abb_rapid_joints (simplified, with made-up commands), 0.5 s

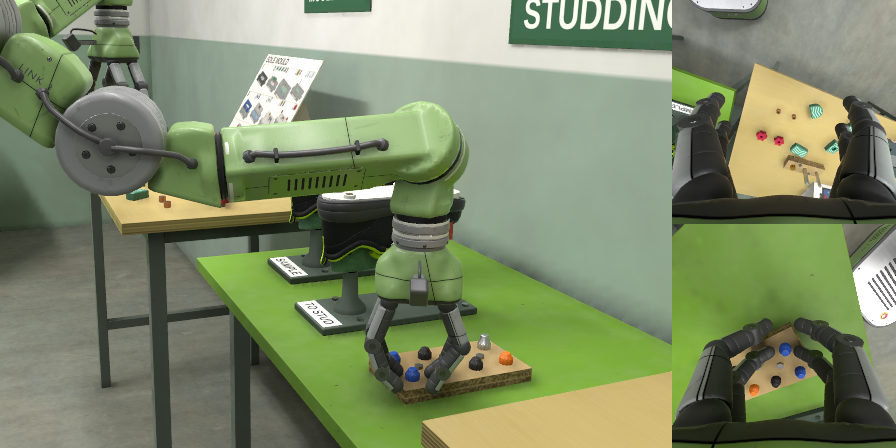R joints 34 -13 53 55 141 116 -25, 417 -427 791, 0 0 -100, -67 74 0, 23, tips 18 -20 147, 18 19 146, -18 19 146, -18 -20 146. L joints 21 -9 83 44 105 165 -6, 484 350 1006, 0 0 -100, 0 100 0, 126, tips 18 74 147, 18 -74 147, -18 -74 147, -18 74 147. Torso joints 736. Base. Camera -193 -936 1159, 67 70 -24, 73 -69 2
T_ROB_R: MoveAbsJ [34.3,-12.8,52.9,54.8,141.1,116.3,-25.3], v10, fine, tool0;
T_ROB_R: g_MoveTo 22.7;
T_ROB_R: Set_thumb [18.4,-19.6,146.5];
T_ROB_R: Set_index [18.4,19.1,146.3];
T_ROB_R: Set_middle [-18.4,19.0,146.2];
T_ROB_R: Set_ring [-18.4,-19.5,146.3];
T_ROB_L: MoveAbsJ [20.8,-9.2,83.4,44.0,104.8,165.0,-5.8], v10, fine, tool0;
T_ROB_L: g_MoveTo 126.1;
T_ROB_L: Set_thumb [18.4,74.0,146.6];
T_ROB_L: Set_index [18.4,-74.1,146.5];
T_ROB_L: Set_middle [-18.4,-74.1,146.5];
T_ROB_L: Set_ring [-18.4,74.1,146.5];
Set_torso [735.9];
Set_base [0.0,0.0,0.0];

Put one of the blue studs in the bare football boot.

T_ROB_R: MoveAbsJ [34.3,-13.1,53.2,55.0,140.9,116.7,-25.5], v10, fine, tool0;
T_ROB_R: g_MoveTo 13.6;
T_ROB_R: Set_thumb [18.4,-14.7,146.5];
T_ROB_R: Set_index [18.4,15.1,146.3];
T_ROB_R: Set_middle [-18.4,14.2,146.6];
T_ROB_R: Set_ring [-18.4,-14.7,146.5];
T_ROB_L: MoveAbsJ [20.8,-9.3,83.6,44.0,104.7,165.0,-5.8], v10, fine, tool0;
